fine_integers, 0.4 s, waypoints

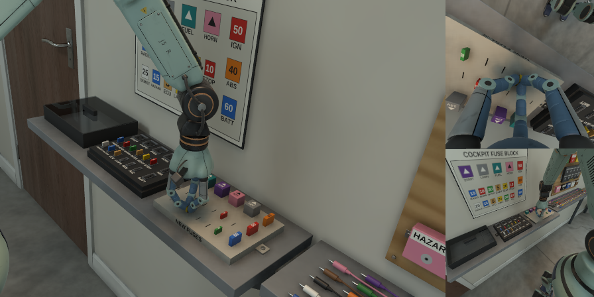R 344 -307 35, 0 0 -100, 27 96 0, 0, tips 0 -9 145, 6 6 144, -4 6 144. Base. Camera -297 -698 552, 80 40 -44, 49 -86 11
34397,-30744,3517,-4276,-31105,40,0,0,-881,14514,553,568,14373,-416,577,14384,0,0,0

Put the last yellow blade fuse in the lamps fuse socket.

34953,-28697,5517,-4041,-31121,-10,4292,0,2333,11996,-2809,-1662,10694,2820,-1686,10609,17,29,1
